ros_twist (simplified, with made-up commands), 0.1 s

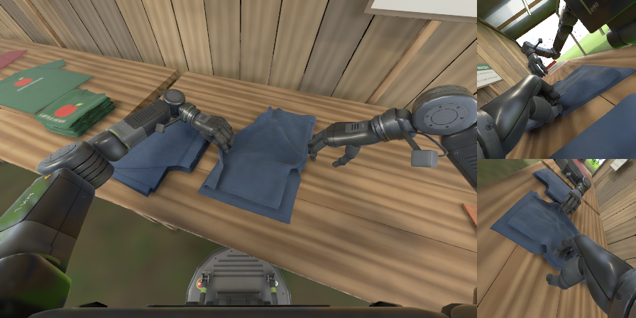R 395 -246 892, -1 0 -100, 42 91 0, 44, tips 14 18 125, 21 76 126, 4 77 125, -12 77 121, -27 78 109. L 484 46 832, -29 -51 -81, 40 71 -58, 0, tips 14 -41 123, 21 -55 125, 3 -55 125, -13 -56 122, -28 -57 110. Base. Head 0 47. Camera 145 -1 1264, 56 0 -83, 0 -100 0

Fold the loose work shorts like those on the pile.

right_twist: {linear: {x: 0.000, y: 0.000, z: 0.000}, angular: {x: 0.00, y: 0.00, z: 0.00}}
right_gripper: {position: 0.043}
right_thumb: {thumb_x: 0.000, thumb_y: 0.000, thumb_z: 0.000}
right_index: {index_x: 0.000, index_y: 0.000, index_z: 0.000}
right_middle: {middle_x: 0.000, middle_y: 0.000, middle_z: 0.000}
right_ring: {ring_x: 0.000, ring_y: 0.000, ring_z: 0.000}
right_little: {little_x: 0.000, little_y: 0.000, little_z: 0.000}
left_twist: {linear: {x: 0.007, y: 0.015, z: 0.023}, angular: {x: 0.00, y: 0.00, z: 0.00}}
left_gripper: {position: 0.020}
left_thumb: {thumb_x: 0.003, thumb_y: 0.013, thumb_z: -0.003}
left_index: {index_x: 0.002, index_y: -0.014, index_z: -0.007}
left_middle: {middle_x: 0.000, middle_y: -0.009, middle_z: -0.004}
left_ring: {ring_x: 0.000, ring_y: 0.000, ring_z: 0.000}
left_little: {little_x: 0.000, little_y: 0.000, little_z: 0.000}
cmd_vel: {linear: {x: 0.000, y: 0.000}, angular: {z: 0.00}}
head: {pan: 0.00, tilt: 0.00}
